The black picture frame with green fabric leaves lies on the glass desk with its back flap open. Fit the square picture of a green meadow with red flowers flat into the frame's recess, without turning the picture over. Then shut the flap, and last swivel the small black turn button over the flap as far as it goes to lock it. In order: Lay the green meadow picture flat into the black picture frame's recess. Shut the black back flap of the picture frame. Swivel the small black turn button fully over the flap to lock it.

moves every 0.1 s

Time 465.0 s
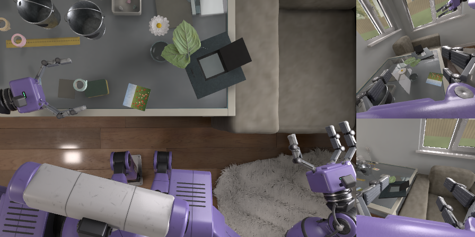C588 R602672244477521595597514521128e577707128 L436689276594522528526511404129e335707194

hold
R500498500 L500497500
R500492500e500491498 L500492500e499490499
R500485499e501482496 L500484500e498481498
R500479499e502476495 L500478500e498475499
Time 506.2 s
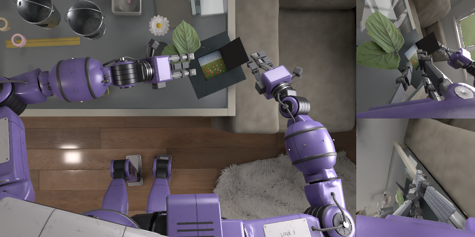C588 R579728307469557576522582447000e607661183 L518722299578557523561421489021e388678265

R481480493e507452509 L498500512511513496500
R479484492e504442520 L499501511511512496496
R479489492e498435532 L499501510510511496500e504468513
R481493493e492442535 L498501512508508497500e503487506
R482495493e490458530 L498501512508507498500e498524491
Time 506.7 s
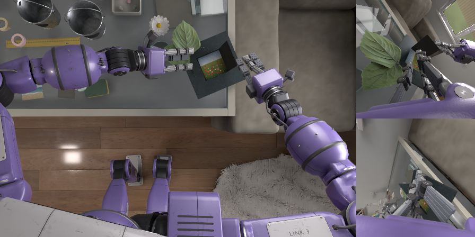C588 R569720303469557576522582447000e607629196 L517723305586548517550422462017e388666270

R480498493e492474521 L500501509509510497500e498546481
R477500491e496489511 L500500509511512496500e505560472
R477502491e501503500 L501499507509510496500e515571462
R479505491e504513495 L498502504e514554469
R486505494500500500500 L497502502501500500497e507523485
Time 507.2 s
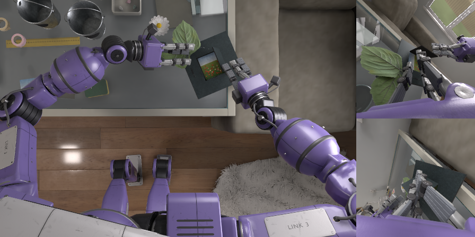C588 R557721298469557576521582447000e605624201 L516723309590542508539426445017e392695255

R494502499 L499500501501499500500e501504496
hold
hold
R500500500
hold
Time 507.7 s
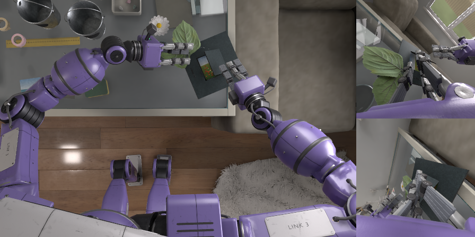C588 R556721298469557576522582447000e606626200 L516723309590542509539427444014e392696254

hold
hold
hold
hold
hold
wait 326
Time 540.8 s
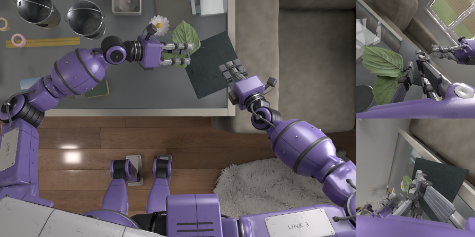C588 R556721298469557576522582447000e606626200 L516723309590542509539427444014e392696254

R499501499496499498500
R498501499492498495510
R498500499492498494507
R498500498493498496500
R499501498493499496500
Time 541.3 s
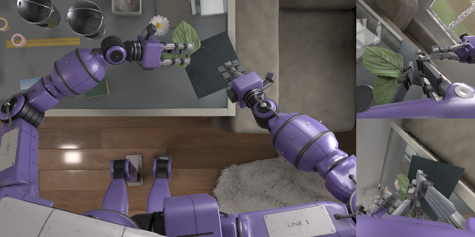C588 R555722297472568568529573438000e604621203 L516723309590542509539427444014e392696254

R499500499493499496500
R496500498494496496500
R495501497496493495500
R496501498500491494500
R496500499505489495500
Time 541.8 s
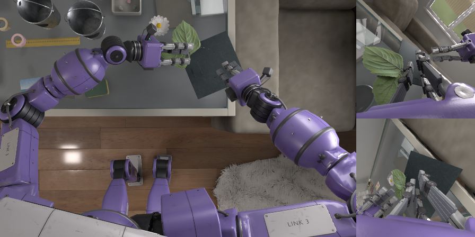C588 R553722296472574561543567439004e604621205 L516723309590542509539427444014e392696254

R496500499509487496504
R496500498509487496500
R496501498508488497500
R495500499509488497500
R496501498510487497500
